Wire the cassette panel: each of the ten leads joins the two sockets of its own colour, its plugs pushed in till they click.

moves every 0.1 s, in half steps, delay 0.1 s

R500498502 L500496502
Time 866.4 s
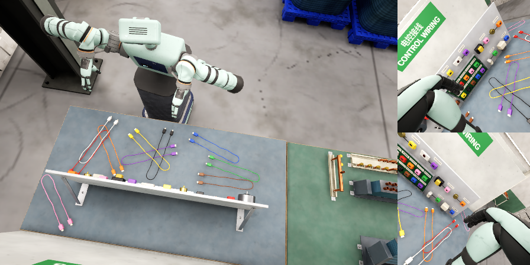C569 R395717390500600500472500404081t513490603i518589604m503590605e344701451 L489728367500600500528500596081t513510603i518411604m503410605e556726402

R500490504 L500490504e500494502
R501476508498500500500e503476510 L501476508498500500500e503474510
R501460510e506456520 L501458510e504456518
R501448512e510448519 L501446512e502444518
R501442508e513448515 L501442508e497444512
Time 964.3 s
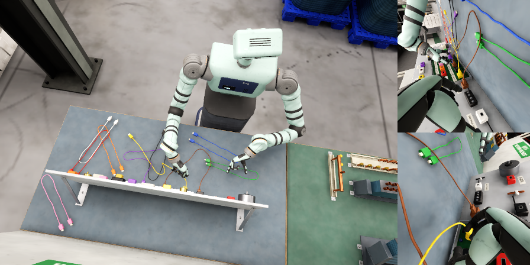C569 R490802304475589461583499445019t514517590i514561592m505537562e483794394 L573793307499559420600500499061t513511603i513411604m506464562e658784368

R450500550500554502500e518522545 L617474510520498498500
R450500548500552502500e519520538 L617474510520498500500
R450500548500552502500e519518535 L617474508520496500500
R448500549500552502500e503512534 L617476508520496498500e580372543
R448500549500552500500e499508530 L615476510520498498500e566360549
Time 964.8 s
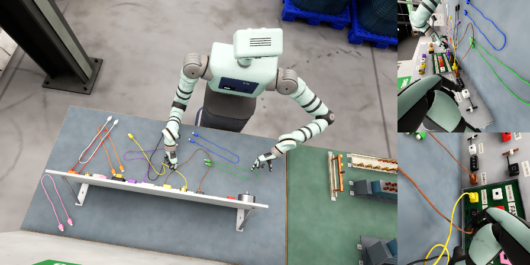C569 R474803319457588480541499409019t514517590i514561592m505537562e487801409 L608787310501574433600500501061t513511603i513411604m506464562e690752380

R448500549500554500500e504506526 L615474510520498500500e547362552
R448500549500554502500e498504522 L615474508520496500500e529374552
R448500549502552502500e503504516 L609474505518496500500e514400545
R446500547502552502500e503502510 L593476504516498499500e505434536
R446500547500554502500e499500508 L569482504510498499500e502464526
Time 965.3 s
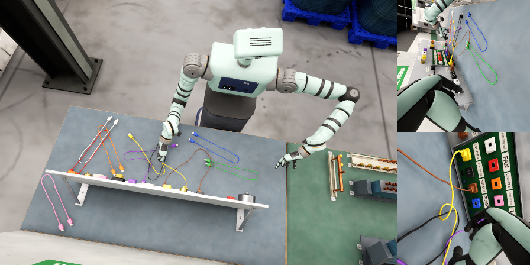C569 R460803332453588501497499400019t514517590i514561592m505537562e487802415 L636782312501584446600500503061t513511603i513411604m506464562e698725391

R446502547500554502500e504502502 L543488504506498499500e501484516
R446502547502552502500e500500498 L520492504e501492506
R446500547502552500500e497498492 L506494503502500500500e500496500
R444500549502552500500e499498488
R444500549502552502500e495496488 L498496502
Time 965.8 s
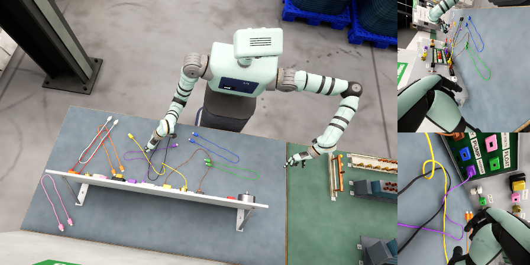C569 R445804345459588525448500415019t514517590i514561592m505537562e487803416 L644780313501587450600500503061t513511603i513411604m506464562e698720395

R444500549502554502500e496496482
R444500549502554500500e502496476
R444500547502552500500
R444500547502552502500
R444500549502552500500
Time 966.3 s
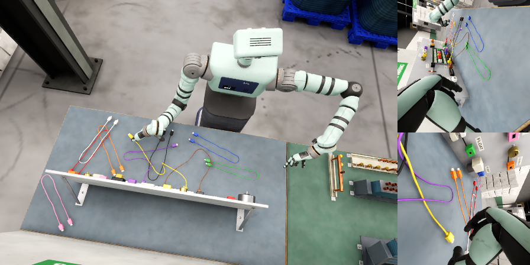C569 R430804359476587542413500451019t514517590i514561592m505537562e487802411 L644780313502587450600500503061t513511603i513411604m506464562e698720395

R444500549502552500500
R444502549502552500500
R444500549502552500500
R446500547502548500500
R453500542502542500500
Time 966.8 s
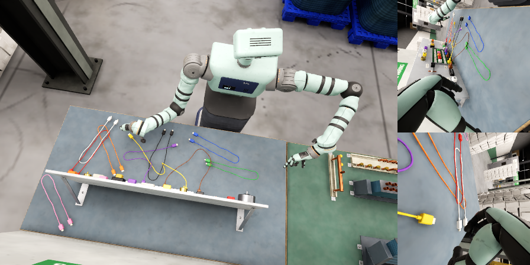C569 R415805373500587550400500500019t514517590i514561592m505537562e485798401 L644780313502587450600500503061t513511603i513411604m506464562e698720395

R466500529500530500500
R479498518500518500500
R491498509
R496498504500502500500
hold
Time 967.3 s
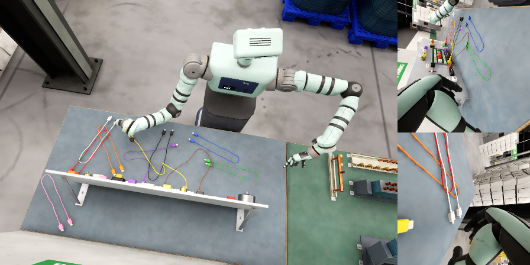C569 R409805378510587549402500521019t514517590i514561592m505537562e480794396 L644780313502587450600500503061t513511603i513411604m506464562e698720395

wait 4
R498500502 L499496506
hold
R498498502
hold
hold
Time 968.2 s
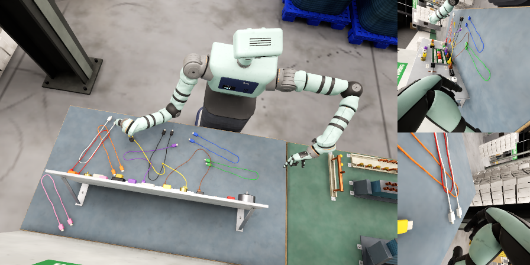C569 R409805378510587549402500521019t514517590i514561592m505537562e480794396 L643780313502587450600500503061t513511603i513411604m506464562e698719395

B500503500
B500512500
B500524500
B500535500
B499545501
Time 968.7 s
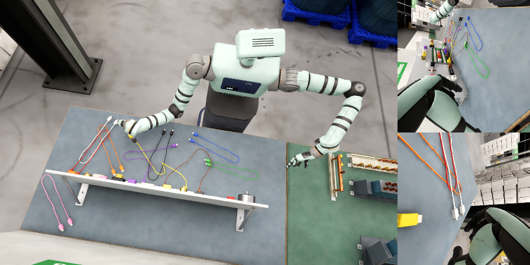C569 R415806378511587549402501521019t514517590i514561592m505537562e485794396 L649779312502587450600499503061t513511603i513411604m506464562e703720394

B499554501
B500560500
B500562500
B499562501
B499560501
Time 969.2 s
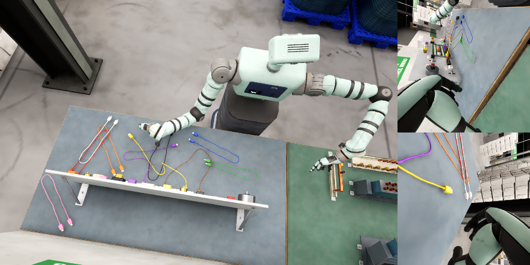C569 R448805373510587549402500520019t514517590i514561592m505537562e515794391 L682780308502587450600500504061t513511603i513411604m506464562e733719391

B500556500
B500549500
L496496502 B500539500
B500528501
B500516501
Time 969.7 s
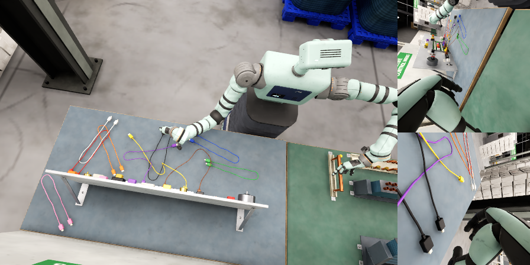C569 R475804369510587549402499520019t514517590i514561592m505537562e543794388 L710780304501587450600500504061t513511603i513411604m506464562e762719387

hold
hold
hold
hold
hold
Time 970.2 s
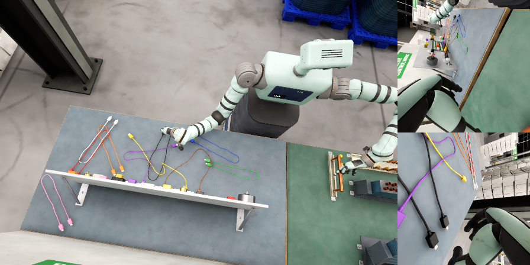C569 R476806369510587549402500520019t514517590i514561592m505537562e547794387 L711780304502587450600500504061t513511603i513411604m506464562e766719386

hold
hold
hold
R498512502500502500500t500502500i500498500
R498526504500504500500i500497499
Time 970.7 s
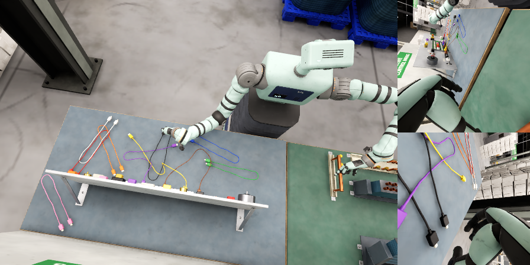C569 R477805368510587549402500520019t514517590i514561592m505537562e547794387 L712780304502587450600500504061t513511603i513411604m506464562e766720386

R499542506500506500500t501510498i502491497m500500498
R499556506500508500500t500501500i500498500m500500501
R499558506500508500500t501508498i501492498m500500499
R498550504t500497501i499502502m500500501
R500534502498502500500t500499500i500499500
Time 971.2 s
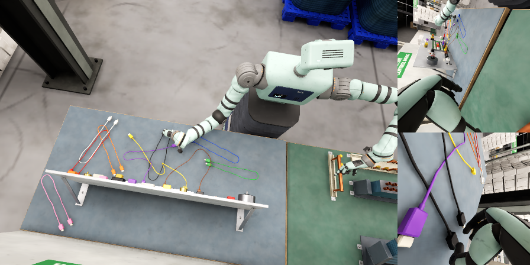C569 R476820369513586549404500527008t514525589i515553590m505537561e548796390 L712780304502587450600500504061t513511603i513411604m506464562e766720386

R500520502i499503501
Rt502500503i500496501
R498514504
Rt503500505
Rt503500505i500500499
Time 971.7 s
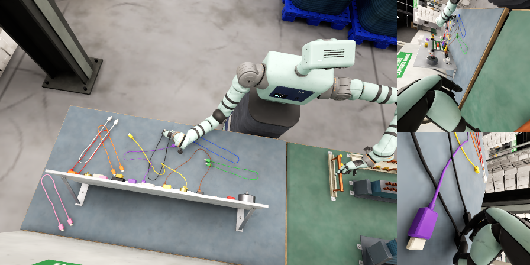C569 R477822369513587548404500527006t511526586i515553592m505537562e548796390 L712780304502587450600500504061t513511603i513411604m506464562e766720386

Rt504501505i500500499
hold
Rt504500505
Rt504500505
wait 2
R498514504t504499504
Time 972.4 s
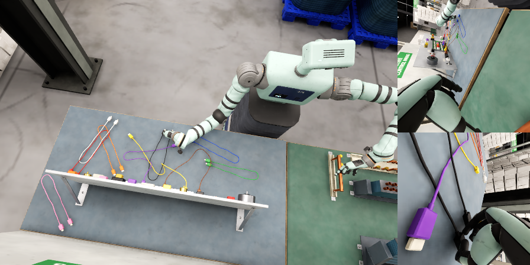C569 R477821369513587548404500527001t510531586i515553592m505537562e548796390 L712780304502587450600500504061t513511603i513411604m506464562e766719386

hold
Rt504494505
Rt505501502i502492496m500500499
Rt505509498i503484491m500500497
Rt506515494i504480487
Rt506513495i503482488m500500497
Rt505511498i502485491m500500497
hold
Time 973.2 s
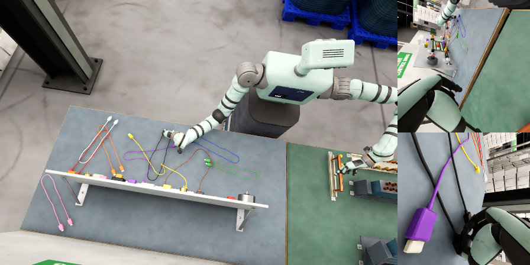C569 R476822370513587548404500527000t511538582i517545588m505537559e548796390 L712780304502587450600500504061t513511603i513411604m506464562e766720386

Rm500500498
Rt505509499i503484488m500500498
Ri504483487m500500498
Rt505509499m500500498
R498500502t505509499m500500498
Ri504483486m500500498
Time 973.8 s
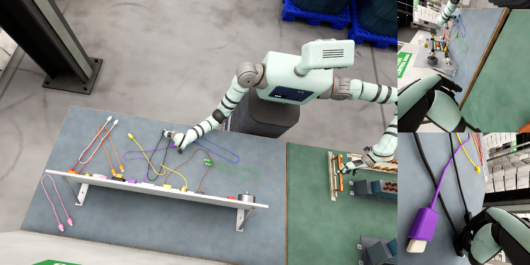C569 R476822369513587548404500527000t513542582i516543591m505537555e548796390 L712780304502587450600500504061t513511603i513411604m506464562e766720386

R500500502500500500500t505509498i504482485
R500500502
R498498502t505509497
Rt505509497
Ri504482484
Rt504508499i504483484
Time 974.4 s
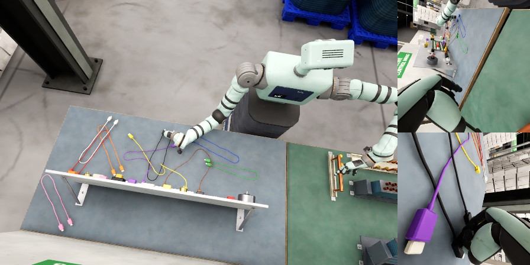C569 R476822369513587548404500527000t515546580i517540590m505537553e548796390 L712780304502587450600500504061t513511603i513411604m506464562e766720386

Rt503507500i504483485
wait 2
Rt503507500
hold
Rt502500504i503489490m500500501
Rt500484510i500505498m500498503
Rt499472510i498519500m500499507
Rt499470510i497520500m500500505
Rt500470508m500500505
Rt502476504i499506500m500501504
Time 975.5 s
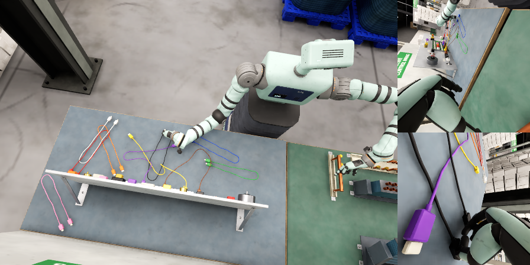C569 R476821369513587548404500527007t512527587i514558591m505536559e548796390 L712780304502587450600500504061t513511603i513411604m506464562e766720386

Rt504480503
hold
hold
Rt506496500
Rt506501499
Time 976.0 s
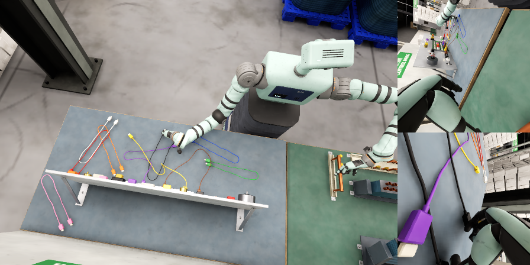C569 R476821369514587548404500527030t512506591i514562591m505537562e548796390 L712780304502587450600500504061t513511603i513411604m506464562e766720386

R502502502t504504499
R502490502t503506498
R500476502t502506498
R500466502t498506499
R500464504t496505500
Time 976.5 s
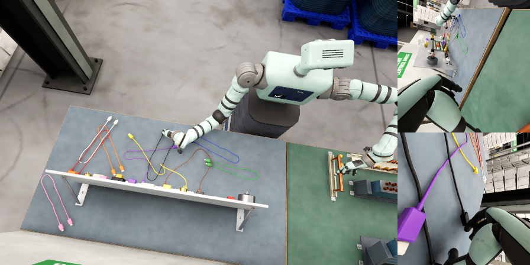C569 R476819369513587548404500527025t518512590i514562591m505537562e549796389 L712780304502587450600500504061t513511603i513411604m506464562e766720386

R500474504
R500482502
Rt499501500
R498496500
hold
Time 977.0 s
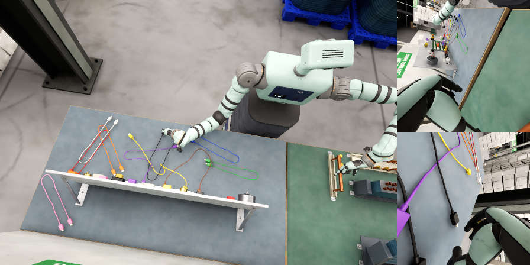C569 R477813369513587548404500527020t514517590i514562591m505537562e549795387 L712780304502587450600500504061t513511603i513411604m506464562e766720386

hold
R484494503500502500500
R466492505500504500500
R450494504500508500500
R444498503500512500500
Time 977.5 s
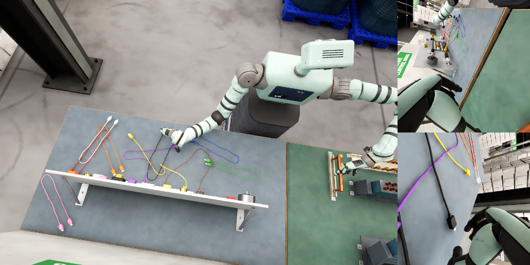C569 R473813370514587548404500529020t514517590i514562591m505537562e546793386 L712780304502587450600500504061t513511603i513411604m506464562e766720386

R458502504500510500500
R478504504498506500500
R492502503
hold
hold
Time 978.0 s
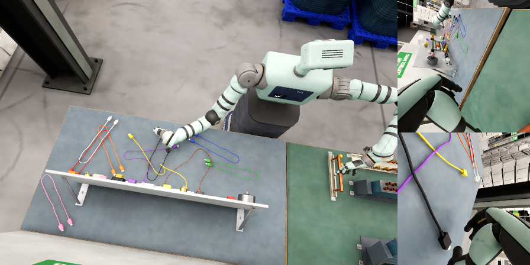C569 R464814370518587546407500536020t514517590i514562591m505537562e538787384 L711780304502587450600500504061t513511603i513411604m506464562e766720387

hold
R500510502t500502500i500497500
R502522504500498500500
R502532504t500510498i501491497m500500498
R502538502500498500500t500504500i500497500m500499500
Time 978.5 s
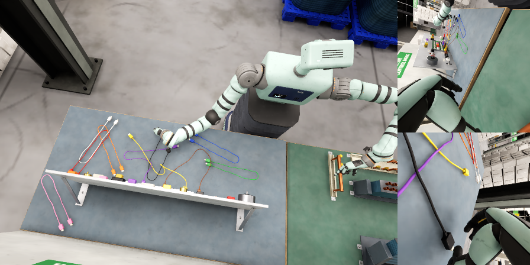C569 R464816370518587547406500535018t514518590i514560591m505537562e538788385 L712780304502587450600500504061t513511603i513411604m506464562e766720386

R502530502t500503499i500496499m500499499e497504514
R500518502t500497501i499502502m500500501e495502510
Rt500501500i500497500
R500500502t500499501i499502501
hold
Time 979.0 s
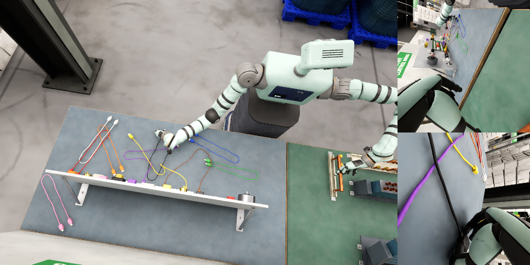C569 R464823370517587547406500535011t514522590i515555591m505537562e538789387 L712780304502587450600500504061t513511603i513411604m506464562e766720386

Rt501504501i500496501
Ri500496501
hold
Rt501502499i501497499
Rt501510494i502490494m500500498
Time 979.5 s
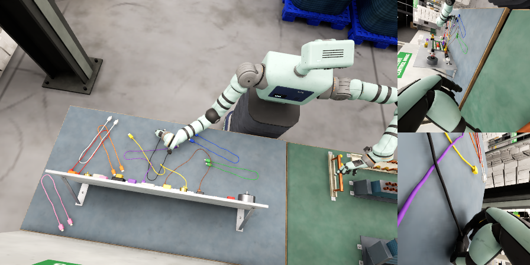C569 R464823370517587547406500535007t514525591i515553592m505537562e538789387 L712780304502587450600500504061t513511603i513411604m506464562e766720386

Rt503518490i504483489m500500497
Rt503520489i504481488
Rt503521488i504480488m500500497
hold
Ri504480487m500500497
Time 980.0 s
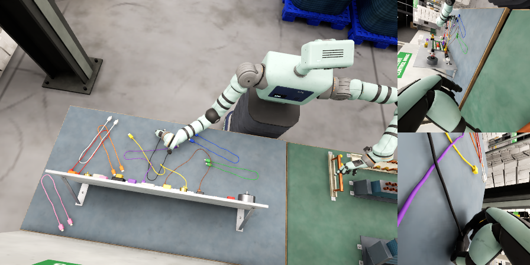C569 R464823370517587547406500535006t514526590i515552591m505537559e538789387 L712780304502587450600500504061t513511603i513411604m506464562e766720386

hold
hold
R500494502m500500498
R500484500500498500500
R504470496500494500500t502519488i503481488m500500498
R509462491500488500500t502515491i503485491m500500498
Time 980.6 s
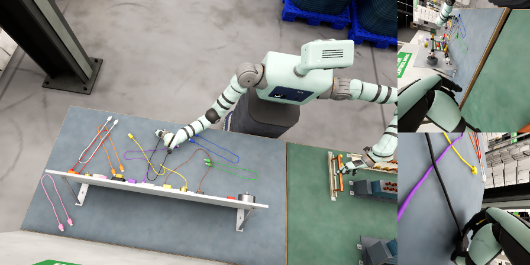C569 R464821370517587547406500533006t515526591i515552592m506537555e538790387 L711780304502587450600500504061t513511603i513411604m506464562e766720386

R518460480500476500500t501511494i501489494m500500498
R528462470500466500500t501509495i502490495m500501498
R537468463500456500500t501511494i502489494
R541472458500450500500t501513493i503487493
R540474456500448498500t501515492i503485491
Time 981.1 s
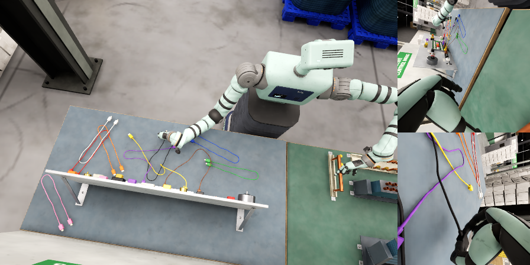C569 R471811362501587550400500503007t515526590i515552592m506538552e545795391 L712780304502587450600500504061t513511603i513411604m506464562e766720386

R540474454500448498500t501517491i502484490e508514527
R538474457500448500500t502519490i500482488
R539474459500448500500t504521488i503480486
R539474459500448500500
R538472457500448498500t504521487
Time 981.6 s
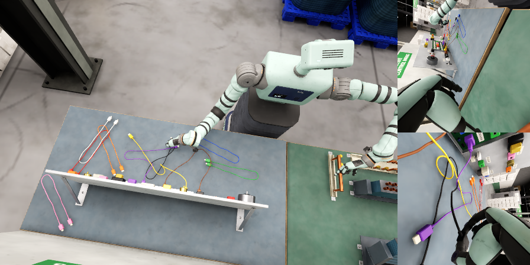C569 R481805350479587545409500458006t514526590i516552592m506538552e547798397 L712780304502587450600500504061t513511603i513411604m506464562e766720386

R538474457500448498500
R539474459500448500500
R539474459498448500500e483496513
R537472459498448498500e479494510
R537472459500448498500e478492506
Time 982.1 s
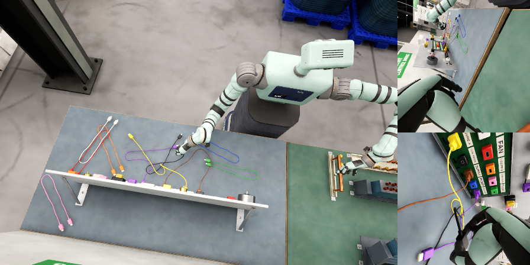C569 R492798337459586530441500419007t516525591i515551592m506538552e545798401 L712780304502587450600500504061t513511603i513411604m506464562e766720386

R537474459500448498500e478490502
R537474459500448498500e476488500
R537472459500448498500
R535472459498448498500
R533472459498448498500
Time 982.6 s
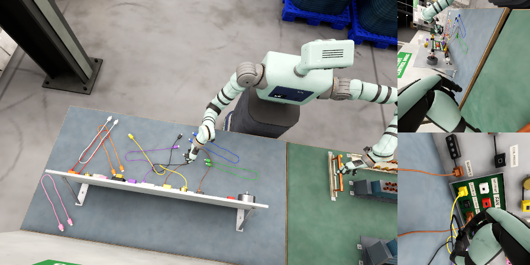C569 R503791325450586507487501401007t516525591i515551592m506538552e539795401 L712780304502587450600500504061t513511603i513411604m506464562e766720386

R531474461498452498500
R527478468500458500500
R520482476500468500500
R511488485500480498500t501520488i504482488
Rt500516491i503485491
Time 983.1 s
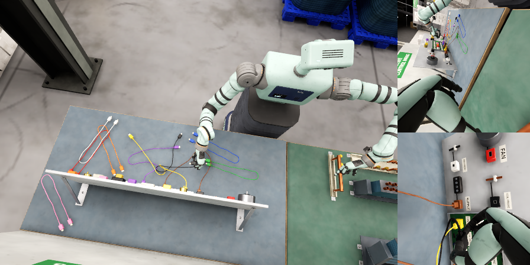C569 R511786314451586486528501404007t516525591i515551592m506538552e533791398 L712780304502587450600500504061t513511603i513411604m506464562e766720386

R500496500t499512494i502489494m500500499
R500496502498500500500t499510495i501491495
Ri502491494m500501500
Rm500500501
hold
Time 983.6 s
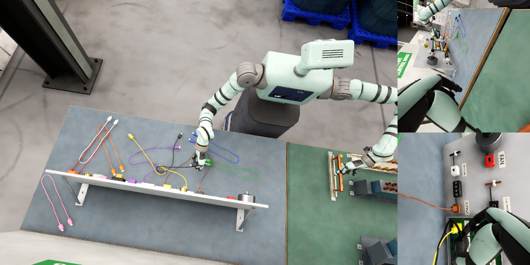C569 R512785313452586484532500405007t514526591i515552592m506538551e532790398 L712780304502587450600500504061t513511603i513411604m506464562e766720386

B500494500
B500484500
B500472500
B500462500
B500453500
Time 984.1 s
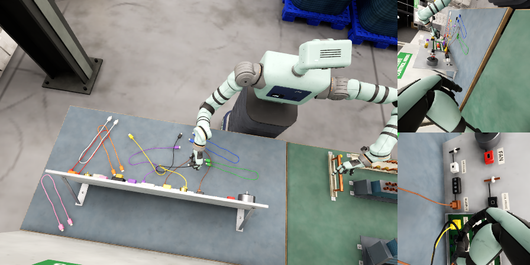C569 R507784314452586484532500405006t513526590i516552591m506538552e526790399 L706781305501587450600501504061t513511603i513411604m506464562e759719387

B500446500
B500440500
B500437500
B500436500
Rt502509496 B500437500
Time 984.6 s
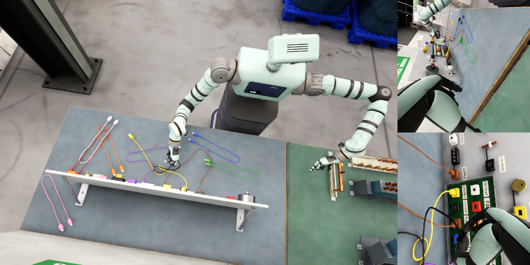C569 R475785318452586484532500405006t513526590i516552591m506538552e495790403 L675780309502587450600500504061t513511603i513411604m506464562e729719392

B500440500
B500445500
B501452500
B501461500
B500471500
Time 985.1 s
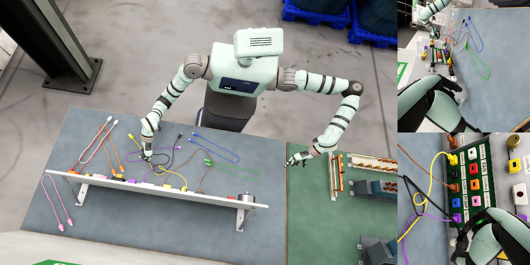C569 R440785323453587484532500405007t514526590i516552591m506538552e460790407 L640780314502587450600499504061t513511603i513411604m506464562e693720396

B500482500
B500493500
hold
hold
hold
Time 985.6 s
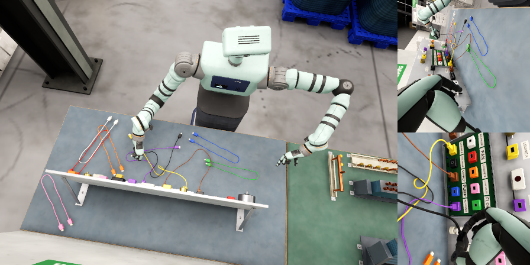C569 R435785324452586484532500405007t514526590i516552591m506538552e455790408 L635780315502587450600500504061t513511603i513411604m506464562e689720397

Rt502510496
hold
hold
hold
hold
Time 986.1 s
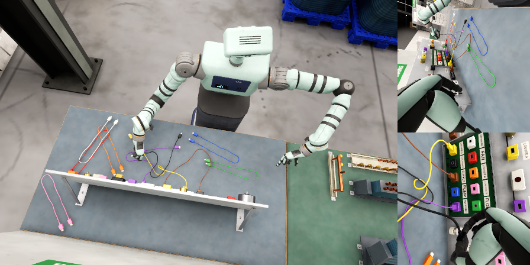C569 R435785324453586484532500405007t514526590i516552591m506538552e455790408 L634780315502587450600500504061t513511603i513411604m506464562e689720397

hold
hold
hold
hold
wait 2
R512498497500494500500 L486498503498500500500
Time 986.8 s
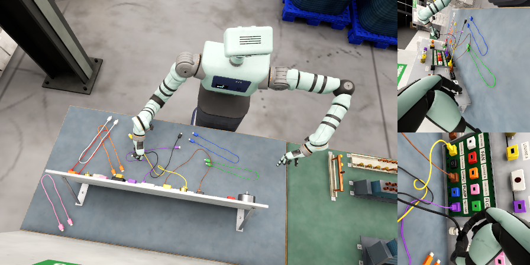C569 R435785324452586484532500405007t514525590i516552591m506538552e455790408 L635780315502587450600500504061t513511603i513411604m506464562e689720397

R527498490500486500500 L466502503496500500500
R550496480500474500500t503510496i500491495 L442508501492500499500
R572498472500462500500 L416512501488502499500
R585502467500454500500t503511495i501490495e512498475 L396516501486504501500
R593506464500448498500t501514494i502488494e517500468 L386516500484502501500e481610445
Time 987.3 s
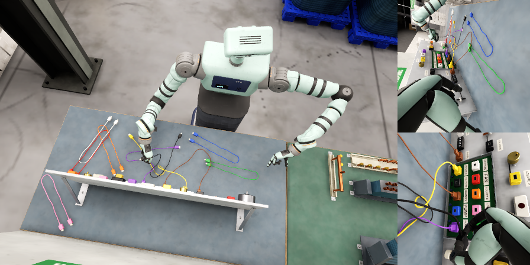C569 R448785318457586473553500415007t516525591i515551591m506538552e456790406 L619783314502583444600500503061t513511603i513411604m506464562e688723392

R591518462500446498500t501516492i503486492e520500470 L384516500482502500500e467632443
R585532465500448500500t501518490i503484490e524502474 L384516500482502500500
R581546467500448500500t501520489i504482489e528506478 L381516498482502502500
R578558469500448498500t501521487i504481487e530506477 L384516500482502502500
R574562468500448498500e530504473 L384518500484500501500
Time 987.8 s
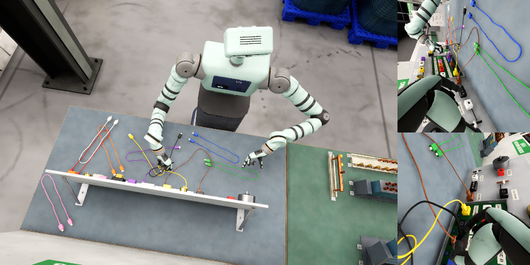C569 R473794307475586457587501451007t516526591i516552591m506538552e462791399 L587788313500573432600500500061t513511603i513411604m506464562e676756376

R567560466500452498500e531498467 L384518500484502499500
R553548465500462498500 L386520500484502499500
R537532465498472500500 L386520500484502501500
R517516464498484500500 L386520500484502501500
R503504468 L386520500484502499500
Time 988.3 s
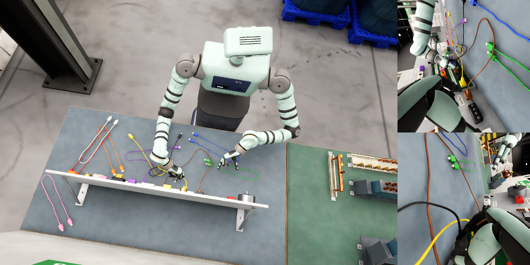C569 R488808297493587450599500485006t516526591i515552591m506538552e470789390 L554793311499562421600500499061t513511603i513411604m506464562e648780365

R498500476 L386522500484502499500
R499498486t501518490i503484490 L386522500482502500500
R499496494t500513493i502487493m500500499 L389522497484502501500
Rt499509495i501491495 L395522495484502501500
L409526488484502499500
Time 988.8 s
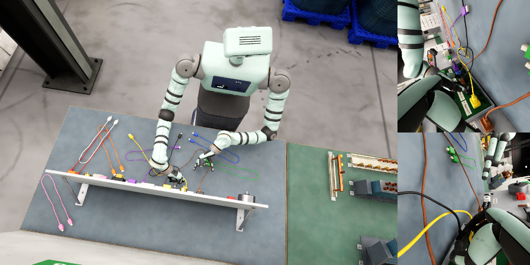C569 R488809291493586450599500486006t516526591i515552591m506538552e471786384 L522798309497548412600500497061t513511603i513411604m506464562e618788363

L426526476484502499500
L449524468486502501500
L469524467488502501500
L483520471492502501500
L494514480496502500500
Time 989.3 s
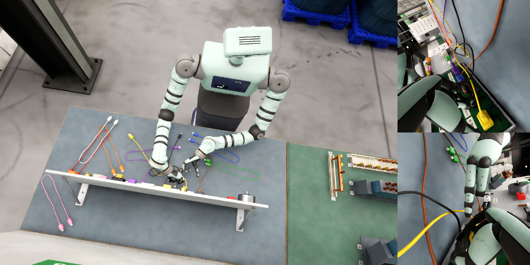C569 R488809292493586450599500486007t515525590i515552591m506538551e471786384 L504804301495535406600500495061t513511603i513411604m506464562e599786363

hold
hold
hold
hold
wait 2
L504498500
